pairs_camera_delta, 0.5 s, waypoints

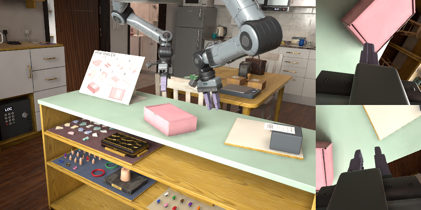R 237 6 1208, 26 93 26, 73 -1 -68, 27. L 30 -82 1467, -5 96 -28, -23 -28 -93, 0. Base. Camera 509, 4 -95 -30

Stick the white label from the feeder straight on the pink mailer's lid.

R: position x=+113 y=+10 z=-17 rotation rx=-13.3 ry=-4.0 rz=-14.3 | L: position x=+1 y=+0 z=+0 rotation rx=+0.0 ry=-0.1 rz=+0.1 | base forward=+0 left=+0 turn_left=+0.0
